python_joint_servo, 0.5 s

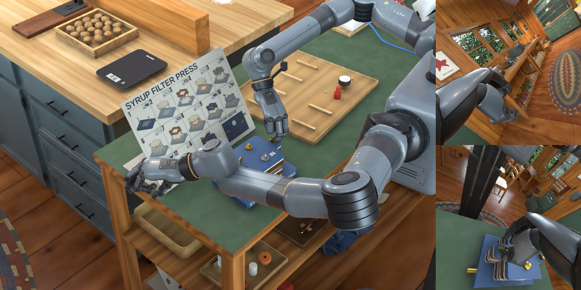R joints 96 37 -93 88 140 -72 -92, 482 12 142, -1 0 -100, -84 54 0, 23, tips 17 28 123, 25 68 124, 6 67 124, -13 40 66. L joints 95 123 -120 124 12 -41 100, 550 508 269, 38 24 -89, -77 -45 -46, 40, tips 17 -18 124, 26 -75 125, 6 -75 124, -13 -40 66. Torso joints 709. Base. Camera -220 1238 1294, 46 -61 -65, -81 -58 -3
right.servo_j([1.681, 0.648, -1.616, 1.536, 2.451, -1.256, -1.597])
right.gripper.move(0.023)
right.move_thumb(0.017, 0.028, 0.123)
right.move_index(0.025, 0.068, 0.124)
right.move_middle(0.006, 0.067, 0.124)
right.move_ring(-0.013, 0.040, 0.066)
left.servo_j([1.663, 2.141, -2.101, 2.172, 0.217, -0.723, 1.749])
left.gripper.move(0.040)
left.move_thumb(0.017, -0.018, 0.124)
left.move_index(0.026, -0.075, 0.125)
left.move_middle(0.006, -0.075, 0.124)
left.move_ring(-0.013, -0.040, 0.066)
torso.move(0.709)
base.move(0.000, 0.000, 0.000)

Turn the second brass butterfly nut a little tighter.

right.servo_j([1.660, 0.611, -1.623, 1.505, 2.428, -1.276, -1.653])
right.gripper.move(0.018)
right.move_thumb(0.017, 0.025, 0.124)
right.move_index(0.025, 0.067, 0.125)
right.move_middle(0.006, 0.067, 0.125)
right.move_ring(-0.013, 0.040, 0.067)
left.servo_j([1.661, 2.140, -2.104, 2.171, 0.212, -0.722, 1.755])
torso.move(0.711)
